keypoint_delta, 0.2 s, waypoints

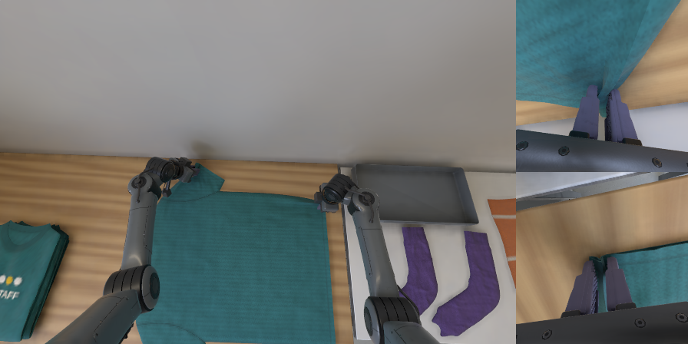R 242 885 212, 0 100 0, -4 0 -100, 15. L -257 880 350, 25 90 35, -81 0 58, 14. Base. Head 2 69. Camera 899, 0 93 36, 100 0 0

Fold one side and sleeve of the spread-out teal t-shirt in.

R500503493500500492500500508 L504502496506500496494500504 B500500500
